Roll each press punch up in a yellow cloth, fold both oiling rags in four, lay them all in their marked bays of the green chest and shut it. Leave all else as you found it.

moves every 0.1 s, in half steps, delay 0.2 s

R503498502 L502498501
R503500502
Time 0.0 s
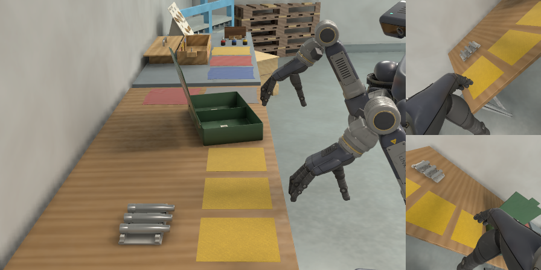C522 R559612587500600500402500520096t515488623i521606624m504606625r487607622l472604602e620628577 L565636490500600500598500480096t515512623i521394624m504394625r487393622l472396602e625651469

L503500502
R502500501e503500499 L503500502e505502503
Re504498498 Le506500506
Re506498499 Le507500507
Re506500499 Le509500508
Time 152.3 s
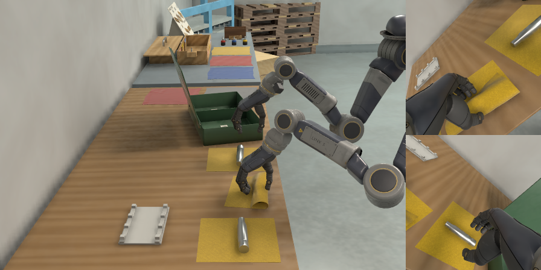C522 R536645617500600500400500506050t515514624i521579626m504579625r488580622l472581609e618647616 L536668558508600499598492482044t515482624i521424625m504424625r487424622l472422609e608638498

L504502501502500508500
L504500501501500506500
hold
hold
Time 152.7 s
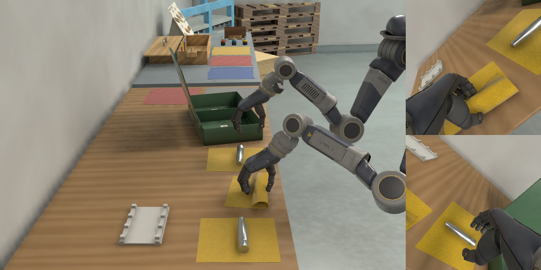C522 R536645617500600500400500506050t515514624i521579626m504579625r488580622l472581609e618647616 L537669558501600500598499482044t515482624i521424625m504424625r487424622l472422609e612641497

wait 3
L501500503
hold
L502498501
hold
hold
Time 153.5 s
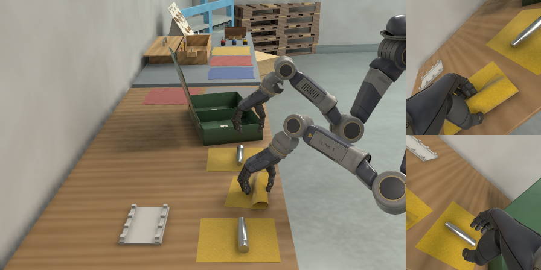C522 R536645617500600500400500506050t515514624i521579626m504579625r488580622l472581609e618647616 L537669558501600500598499482044t515482624i521424625m504424625r487424622l472422609e612641497

Lt500494500i500505500m500505500r500506500l500505500
L499498502
L496498502i500505500m500505500l501505500
L496498502499500497500t501492498i500504499r500504500l501506500
L494498501498500489500t500498500i500501500r500500499l500501500
L492496502496500485500t501493499i500503500m500502500r500504500l500505500
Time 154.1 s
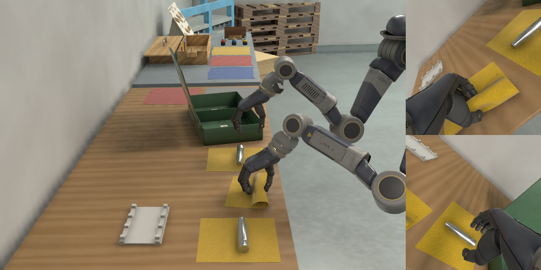C522 R536645617500600500400500506050t515514624i521579626m504579625r488580622l472581609e618647616 L536669559501600500598499482033t515478624i521430625m504430625r487430622l472427609e610640497

L491496503497500483500t500502500i500499500m501500500r500499500l500499500
L491494503497500483500t500496500i500502500m500502500r500505500l500504500e464470510
L492494502497500483500t500496499i500503499l500504500e464468510
L492494502497500483500t500496500i500502500
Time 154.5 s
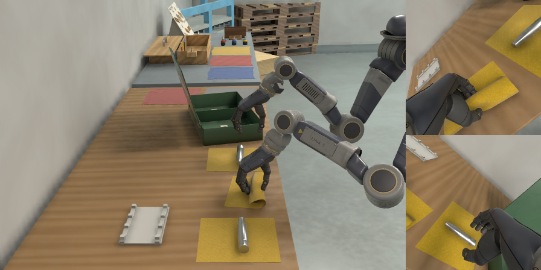C522 R536645617500600500400500506050t515514624i521579626m504579625r488580622l472581609e618647616 L534668559515599497597485482029t515475624i521431625m504431625r487433622l472431609e603635499

L491496503498500482500m500501500r500502500
L488496504498500482500t500499500l500501500
L488496504497500483500m500501500r500502500l500501500
L489496502496500485500
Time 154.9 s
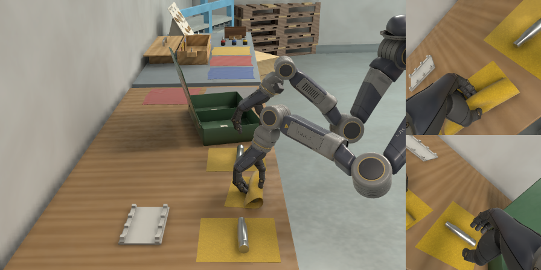C522 R536645617500600500400500506050t515514624i521579626m504579625r488580622l472581609e618647616 L532667559527596495595473482026t515474624i521432625m504433625r487436622l472435609e597629503

L491496503497500486500l500501500
L491496503498500489500
L489498502498500489500
L489498502497500491500t500499500
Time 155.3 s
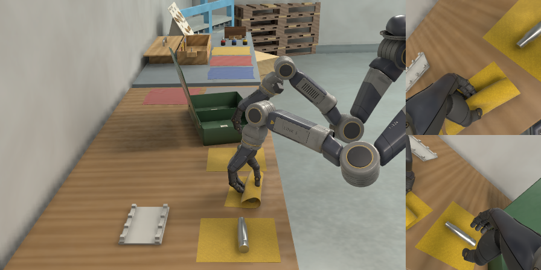C522 R536645617500600500400500506050t515514624i521579626m504579625r488580622l472581609e618647616 L530667560538592493591462483026t515474624i521433625m504433625r487438622l472436609e592624508

L491498503498500492500
L491496503r500501500
L491496503
L492496502500500500500
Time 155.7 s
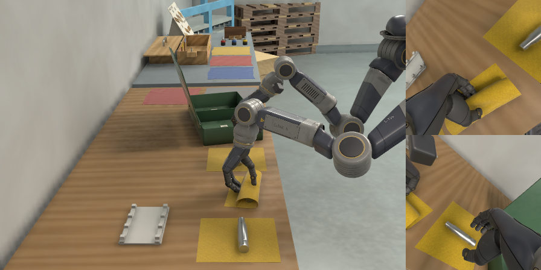C522 R536645617500600500400500506050t515514624i521579626m504579625r488580622l472581609e618647616 L527666560544589492588455483026t515474624i521433625m504433625r487438622l472436609e589621512

L492498502
L493500503
L494500501
L497500501
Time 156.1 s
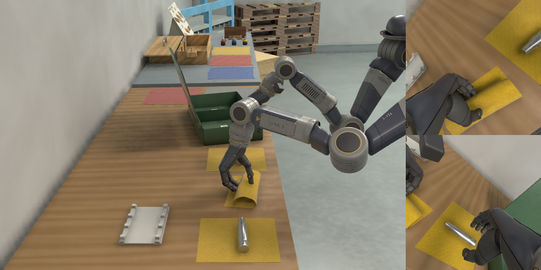C522 R536645617500600500400500506050t515514624i521579626m504579625r488580622l472581609e618647616 L525666561545589492588455483027t515475624i521433625m504433625r487439622l472436609e587619514

L499500502
hold
hold
hold
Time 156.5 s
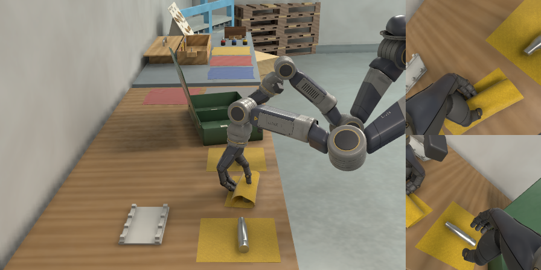C522 R536645617500600500400500506050t515514624i521579626m504579625r488580622l472581609e618647616 L524666561545589492588455483026t515474624i521433625m504433625r487439622l472436609e587619514

L501496498
L501494498
L502494501
Ll500501500
hold
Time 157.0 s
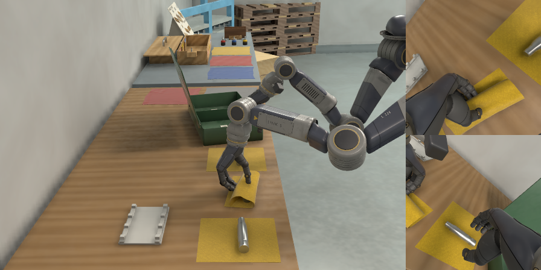C522 R536645617500600500400500506050t515514624i521579626m504579625r488580622l472581609e618647616 L524665561545589492588455483025t515473624i521433625m504433625r487439622l472436609e587618514

Lt500503500i500497500m500497500r500491500l500491500
L503498499m500496500r500490500l501491500
L509496497501498503500t500511500i500489500m500488500r500485500l501487500
L516494494499496504500t500518500i500482500m500482500r500482500l500481500
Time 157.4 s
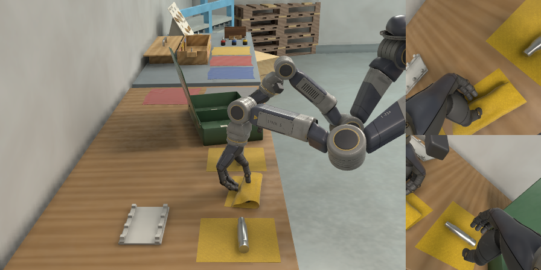C522 R536645617500600500400500506050t515514624i521579626m504579625r488580622l472581609e618647616 L524665561544589492588455483028t515475624i521431625m504432625r487434622l472432610e587618514

L519492493499496504500t500523500i500478500m500479500r500477500l500480498
L521492494502496504500m500485500r500484500
L519492493502496504500m500492500l500493497
L518494495499496504500
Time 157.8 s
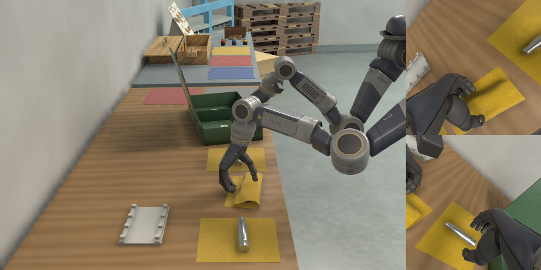C522 R536645617500600500400500506050t515514624i521579626m504579625r488580622l472581609e618647616 L527664560542591494590458486075t515498625i521408625m504409625r487407622l473408608e589621510

L512496496l500498500
L506496499500500500500l500499500
L502498501
hold
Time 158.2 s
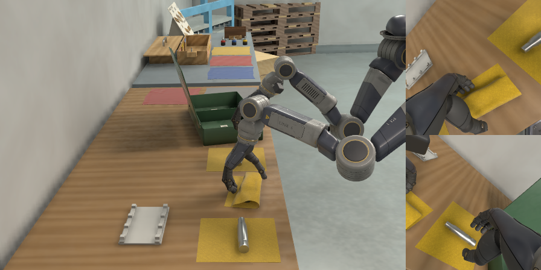C522 R536645617500600500400500506050t515514624i521579626m504579625r488580622l472581609e618647616 L529663559540592494591460487080t515501624i521406625m504406625r487406622l472405607e591623508

hold
hold
L503502499
L503504499
L504504501
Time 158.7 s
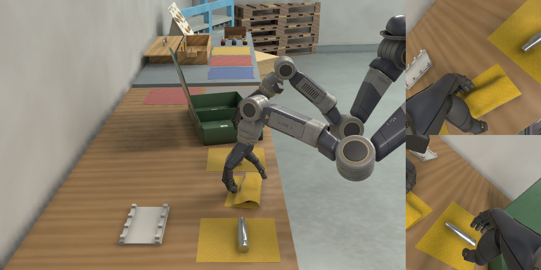C522 R536645617500600500400500506050t515514624i521579626m504579625r488580622l472581609e618647616 L529663559540591494591460487080t515501624i521406625m504406625r487406622l472404607e591623508

L506504502
L507504500
L510504499
L513500499
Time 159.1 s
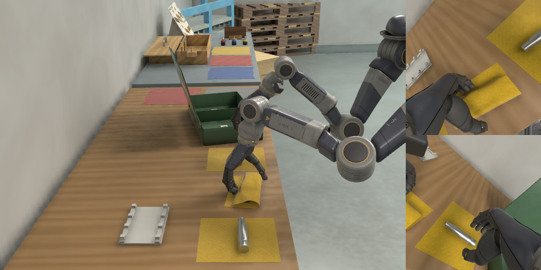C522 R536645617500600500400500506050t515514624i521579626m504579625r488580622l472581609e618647616 L530664559540591494591459487080t515501624i521406625m504406625r487406622l472404607e591624508

L514498497e501498491
L511498498
L511498498
L513500499
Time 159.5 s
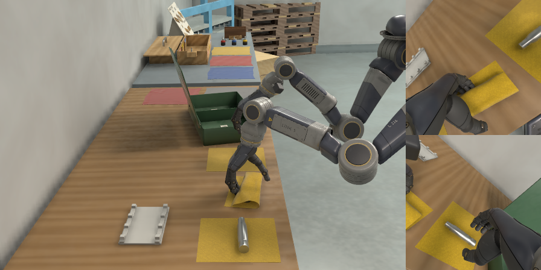C522 R536645617500600500400500506050t515514624i521579626m504579625r488580622l472581609e618647616 L532665558540591494591460487080t515501624i521406625m504406625r487406622l472404607e592624506

L513500499
L513498499
L512498501
L510500499
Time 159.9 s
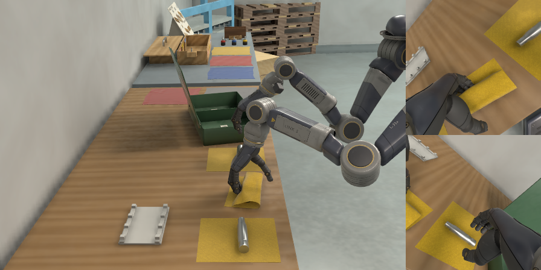C522 R536645617500600500400500506050t515514624i521579626m504579625r488580622l472581609e618647616 L534665558540592494591460487081t515501624i521405625m504406625r487406622l472404607e593626505

L507498500
L506498499
L506498499
hold
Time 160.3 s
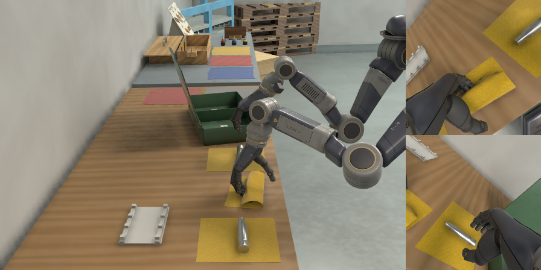C522 R536645617500600500400500506050t515514624i521579626m504579625r488580622l472581609e618647616 L536665558540591494591460487081t515501624i521405625m504405625r487406622l472404607e594626504

L504498501
hold
hold
hold
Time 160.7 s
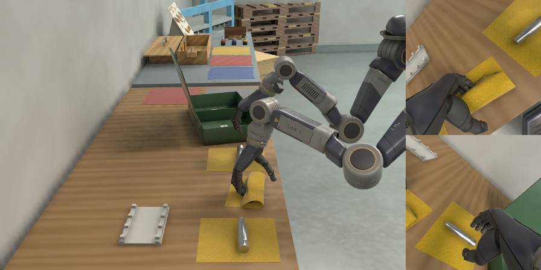C522 R536645617500600500400500506050t515514624i521579626m504579625r488580622l472581609e618647616 L536665558540591494591460487081t515501624i521405625m504405625r487406622l472404607e594626504

L504496501
L507496500i500502501
L508496498
L510496499
L513498499501500503500
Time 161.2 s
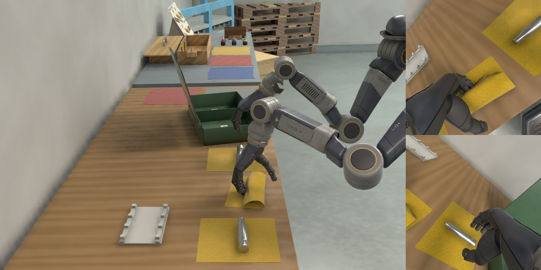C522 R536645617500600500400500506050t515514624i521579626m504579625r488580622l472581609e618647616 L537664558540591494591460487081t515501624i521405626m504405625r487406622l472404607e595627504

L513500499i500500499
L513500499501500503500i500500499
L513500499
L513498499
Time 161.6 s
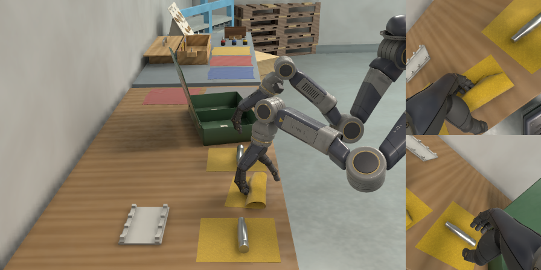C522 R536645617500600500400500506050t515514624i521579626m504579625r488580622l472581609e618647616 L539664557538592495591461487080t515501624i521406625m504405625r487406622l472404607e596628502

L513498499499498502500
L513500499501498503500
L514500497501500503500i500501501
L516500498
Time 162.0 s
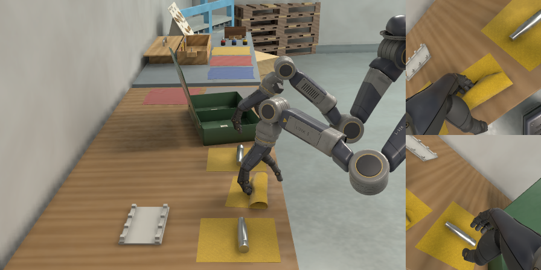C522 R536645617500600500400500506050t515514624i521579626m504579625r488580622l472581609e618647616 L541664557537593495592463488081t515501624i521405625m504405625r487406622l472404607e598630501

L514500500499500502500
L513500499
L513500499501500503500i500502500
L513500499
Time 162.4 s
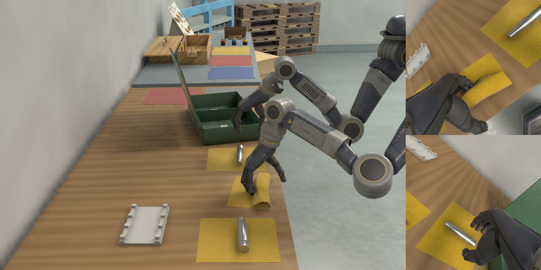C522 R536645617500600500400500506050t515514624i521579626m504579625r488580622l472581609e618647616 L543664556536593495593464488081t515501624i521405626m504405625r487406622l472404607e600631500

L511498498
L510498499500498500500i500502500
L509500501
L507500500i500502500
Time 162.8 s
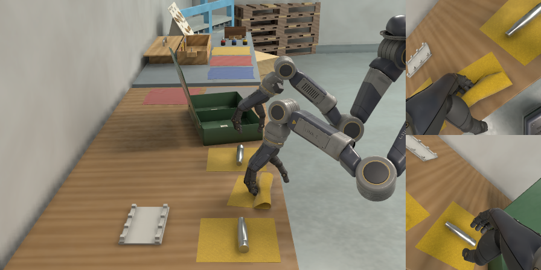C522 R536645617500600500400500506050t515514624i521579626m504579625r488580622l472581609e618647616 L545665556534594496593465488081t515501624i521405625m504405625r487406622l472404607e601633499

L506498499501500503500
L506498499
L504500501i500502501
hold
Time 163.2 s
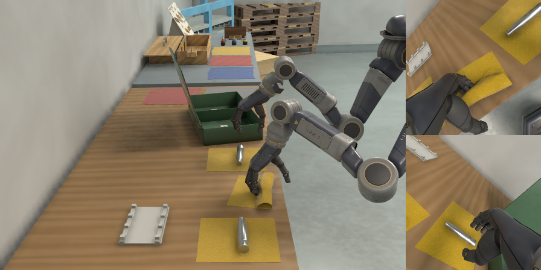C522 R536645617500600500400500506050t515514624i521579626m504579625r488580622l472581609e618647616 L546665556533594496594466489080t515501624i521406625m504405625r487406622l472404607e602634499

hold
hold
hold
hold
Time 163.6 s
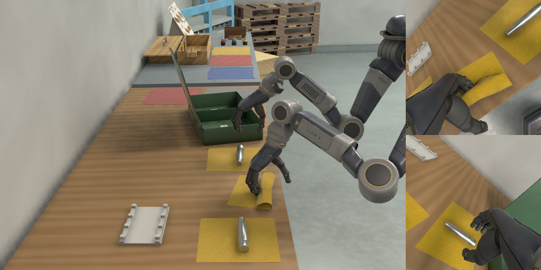C522 R536645617500600500400500506050t515514624i521579626m504579625r488580622l472581609e618647616 L546665556533594496593466489080t515501624i521406626m504405625r487406622l472404607e602634499

hold
L499502502501500510500i500501500
L495506504502500523500
L494508506503500531500i500500499e533522483
L492508504504500534500i500499500
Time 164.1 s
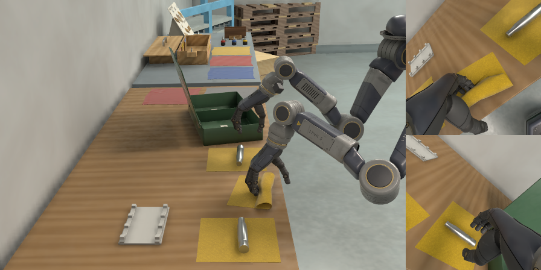C522 R536645617500600500400500506050t515514624i521579626m504579625r488580622l472581609e618647616 L545666556526597497596474488080t515501624i521407626m504406625r487406622l472404607e605636498

L495506504504500529500
L497506505503500521500i500499500
L498502503502500511500
hold
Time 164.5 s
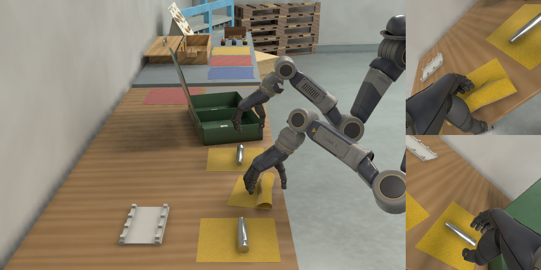C522 R536645617500600500400500506050t515514624i521579626m504579625r488580622l472581609e618647616 L543668557505600499599495488080t515501624i521406626m504406625r487406622l472404607e612641495

hold
hold
L503500499501500506500t500491500i500508500m500508500r500508500l500506502
L502500501501500513500t500488500i500512500m500512500r500511500l500510502
L500500500500500514500t500488500i500511500m500512500r500511500l500509502
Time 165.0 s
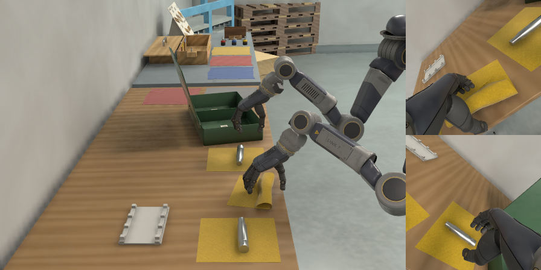C522 R536645617500600500400500506050t515514624i521579626m504579625r488580622l472581609e618647616 L542668557502600500599498488076t515499624i521408626m504408625r487408622l472406607e614642495

L500500500501500513500t500489500i500510500m500511500r500510500l500507500
L500502500503500514500i500504500m500502500r500506500l500506500
L502500501501500513500t499500500i500502500m500503500r500503500l500503500
L502498501500500507500t500499500i500502500m500502500r500502500l500503500
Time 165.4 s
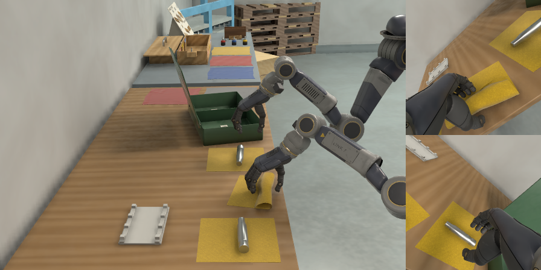C522 R536645617500600500400500506050t515514624i521579626m504579625r488580622l472581609e618647616 L542668557493600501599507488050t515485624i521421626m504421626r487420622l472417609e619645495

Lt501487498i500509499m500506499
Lt500498500i500502500m500502500
hold
Lt500499500i500503500m500504500r500505500l500505500
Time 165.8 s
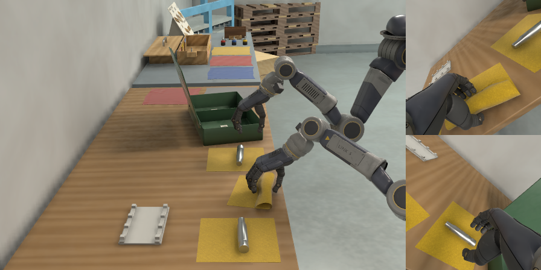C522 R536645617500600500400500506050t515514624i521579626m504579625r488580622l472581609e618647616 L541668557488599501599512488037t515478624i521427625m504425625r487423622l472421609e620646495

Lt500496500m500505500r500506500l500506500
Li500505500m500505500r500506500l500506500
Lt500497500i500504500m500505500r500506500l500506500
Lt500497500i500504500m500505500r500506500l500505500
